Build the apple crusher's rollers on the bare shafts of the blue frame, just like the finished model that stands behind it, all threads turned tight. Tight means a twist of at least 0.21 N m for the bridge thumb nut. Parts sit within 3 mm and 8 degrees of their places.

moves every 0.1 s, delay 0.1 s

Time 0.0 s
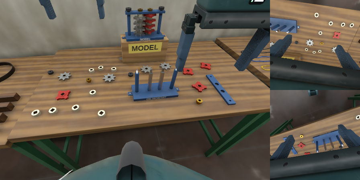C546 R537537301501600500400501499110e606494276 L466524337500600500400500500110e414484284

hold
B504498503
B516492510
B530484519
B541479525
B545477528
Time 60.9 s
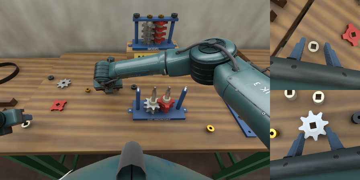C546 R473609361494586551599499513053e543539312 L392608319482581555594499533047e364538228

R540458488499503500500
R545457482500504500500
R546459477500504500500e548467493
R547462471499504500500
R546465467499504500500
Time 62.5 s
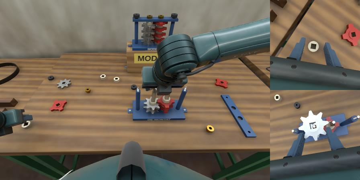C546 R519577328500586550600499501053e592513300 L391608319482581555594499533047e364538228

R500511500 L500504500500499500500
R500514500 L500509500
R499515500 L500512500500498500500
R499515500 L500513500
R500515500 L499512500500499500500
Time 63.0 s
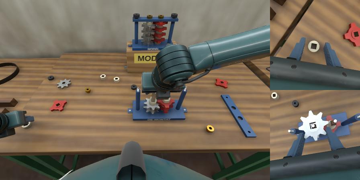C546 R519583328500587550600499501053e591517302 L392612319481582555594499535047e364538230

R500518500 L500509500
R500522500 L500505500
R500524500e497510504 L500502500
R500522500 L500501500500500500460
R500517500 L500500500500500500460
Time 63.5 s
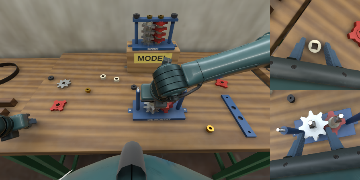C546 R519594328500587550600499502053e590522304 L391616319480582554594499535047e364538232

R500511500 L500500500500500500460
R500505500 L500500500500500500463
hold
hold
hold
hold
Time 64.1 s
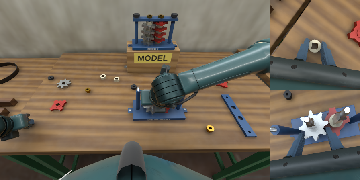C546 R519598328500586550600499501053e589525305 L391616319480582554593499535029e364538233

R500501500500500500510
R500501500500500500508
hold
hold
R500499497 L500497500
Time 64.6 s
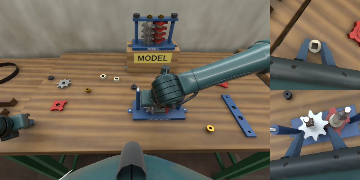C546 R519599328500586550600499501061e589525305 L391616319480582554594499535029e364538232

R501496492 L501491500
R504491486 L507482501
R509485480499500500500 L516474502500501500500
R521481479498499500500 L530469505500502500500
R536479483496498500500e542485471 L544466507500503500500
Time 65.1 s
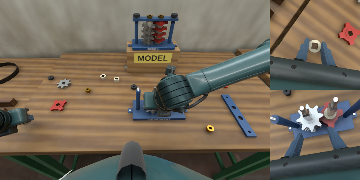C546 R522594321500587550600499502061e591523303 L396607319481581555594499535029e364538231

R549480492495498500473e557487456 L554467508499504500500
R558484500494497500500 L559470509499504500500
R562490508492496499500 L562474510500505500500
R563494516492495499500 L563476510500506500500e519494569
R562499521491495499500 L564478510500507500500
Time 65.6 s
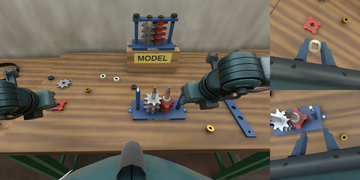C546 R553585321497592538600500509034e624523272 L430589323486582556597499525029e369537263

R560504524491495498500 L564480510500507500500
R557508527491495498500 L565482510500507500500e544488564
R555510530491494498500e503503494 L566484510500507500500e549486558
R553513533491494498500e498500506 L566486510500507500500e555489551
R551515535492494498500e494498515 L566487509500507500500e557491543
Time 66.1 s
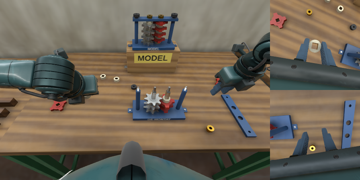C546 R581589334496597523598500517034e628528262 L462581327492582557599500514029e388532290

R549519536492495498500 L566489509500507499500e559491535
R547521538493495497500 L567490509500506499500
R543523538494495497500 L566492509501505499500
R539524538495496498500 L563496509501505500500
R534524535496497498500 L558498509500505500500
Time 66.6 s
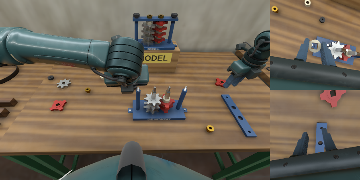C546 R609601356497600507596501527034e620529279 L501575332498582557600500503029e427528310

R527523531497498498500 L550501507
R519519524 L538503505500502499500
R511514516500499499500 L524504504
R505509508 L512504503501501499500
L504503501
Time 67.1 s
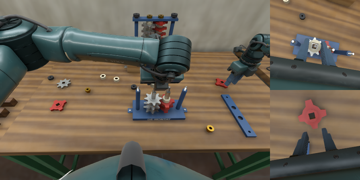C546 R619609367499600504596500529034e609537292 L519576334500582557600500500029e443529312

R499501501 L501501500
hold
hold
hold
R500502500 L499504501500499500500
R500504500 L499509501500498500500
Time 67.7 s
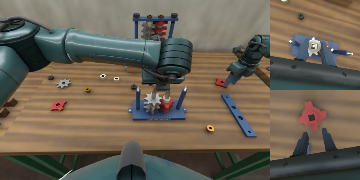C546 R619610367499600504596500529034e608537293 L519577334501582557600499499029e444529312

R500508500 L500513501
R500512500 L500515500
R500513500 L500515500
R500512500 L500516500
R500509500 L500521500
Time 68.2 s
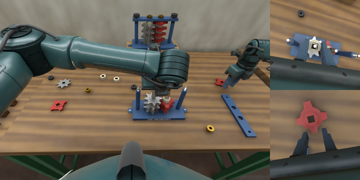C546 R619615367499600504596500529034e607540294 L519583335500582557600499501029e445533312

R500506500 L500525500
R499503501 L500521500
R500501500500500500466 L500514500
L500508500
hold
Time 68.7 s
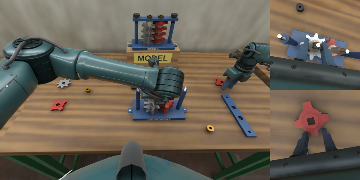C546 R619618367499600505596500529032e606542294 L519594335500582557600499501029e445539312

R500500500
hold
hold
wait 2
L500500500500500500510
L500500500500500500509
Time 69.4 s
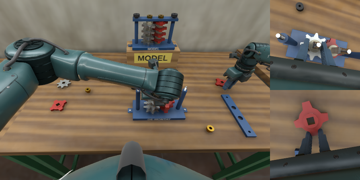C546 R619617367499600505596500529017e607542294 L519594335500582557600499501029e445539312

hold
L500500500
R499498500 L500498498
R499494499 L500493495
R495487497 L500485489e500489501
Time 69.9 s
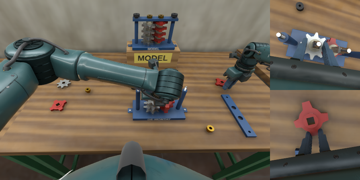C546 R619617367499600504596500529017e607541294 L519593333500582557600499501038e445538312

R489481495 L500475482
R481475491500501500500 L498468480
R473471486499502500500 L494465483500501500500
R466469483499503500500 L488469492500501500509
R461468481500504500500 L482476505
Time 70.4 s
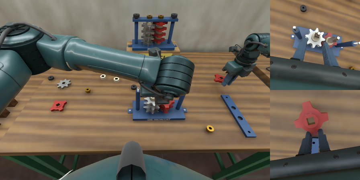C546 R607604361500600504597499526017e614531287 L516578326501582558600499500042e443530312

R458469479500504500500e509479486 L475485520
R456471478499504501500e505481490 L468494533499501500500
R455473478499505501500 L462502543500502500500
R455474478499506500500 L460509548500502500500
R454475477500506500500 L460514549500502500500
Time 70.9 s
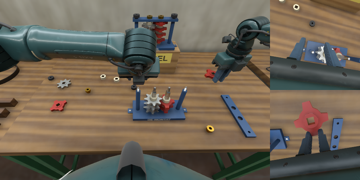C546 R586590351500600505598499518017e617523281 L501575341502582557600499498047e427529310

R453477477500505501500 L460517549500502500500
R452479477499505501500 L461520548500502500500
R451481477499505500500e487484509 L461522548501502500500e479511492
R451483476499505500500e485482510 L460525546501502500500e483511492
R450485475500505501500e483483511 L460526544501502500500
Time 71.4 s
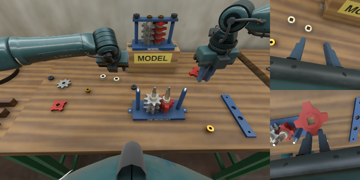C546 R561578338501600505600499508017e614516283 L480585368504582557600499494047e411535306

R451490476500504501500 L461529542500502500500
R454495477500503500500 L463532540
R460501480500503500500 L467533533501501500500
R469506484 L474531524501501500500
R479510489 L482525515
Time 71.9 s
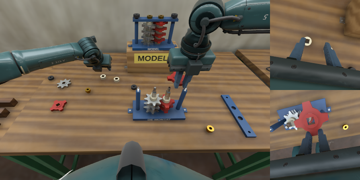C546 R537575326501600505600499501017e603509290 L461601389505582557600499492047e407543303

R489510495 L492518507
R496507498 L498511502
hold
L501501500
hold
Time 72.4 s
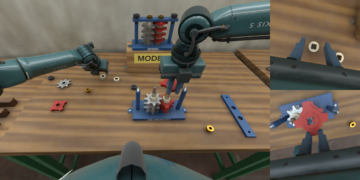C546 R532579324501600505600499501017e600509293 L457608392506582558600499492047e408548303

hold
R500505500500501500500 L500502500
R499511500 L500504500
R499514500500501500500 L501508500500501500500
R500514501 L501511500
R500515500e499503502 L500513500
